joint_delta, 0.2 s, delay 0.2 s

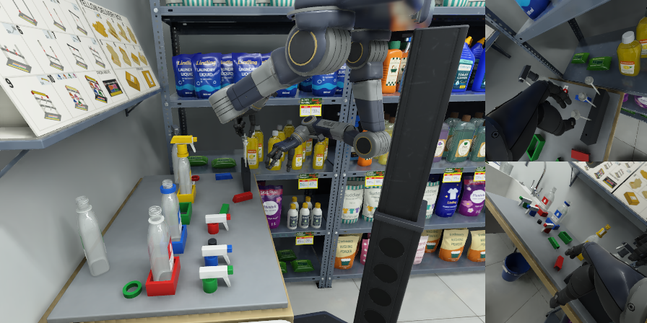R joints 26 -12 0 98 57 -90 -94, 339 -137 145, 14 32 -94, 38 86 35, 96, tips 14 -9 124, 24 102 126, 6 102 125, -10 40 66, -21 39 60. L joints -12 64 -76 70 24 -85 79, 508 -136 266, 0 0 -100, -100 -1 0, 28, tips 15 -25 125, 24 -68 125, 7 -68 125, -10 -40 66, -21 -39 60. Torso joints 826. Base. Camera -134 768 563, 55 -75 -36, -81 -59 -1

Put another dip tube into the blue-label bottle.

Rt500500500i500501500m500500500r500500500l500500500 L500489495493492513502489t500494500i500503500m500506500r500500500l499500500 B500500500
